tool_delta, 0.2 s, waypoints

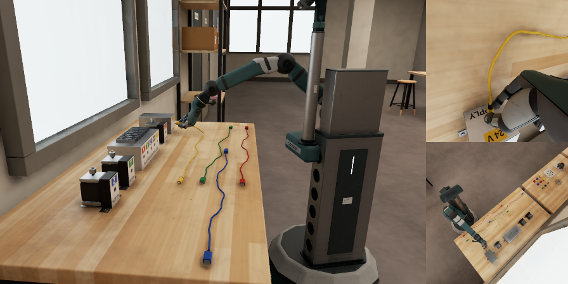R -156 390 1596, -75 43 50, -7 71 -70, 2, tips 16 35 124, 16 59 125, 7 45 64. Base. Camera 439, 0 29 96, 100 -1 0

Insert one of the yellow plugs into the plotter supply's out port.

R496500505500500500498t500504499i501495499m500500500 B500500500
